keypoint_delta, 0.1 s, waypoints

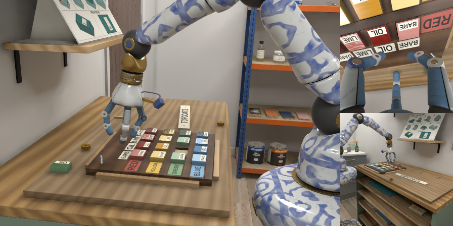R -122 334 917, -16 99 3, -76 -10 -64, 55, tips 0 -35 147, 30 18 146, -31 18 147. Base. Camera 418, 1 28 96, 100 -3 0

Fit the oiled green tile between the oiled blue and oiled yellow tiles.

R474501480486499498497497499t500500500i499499501m501499500 B500500500
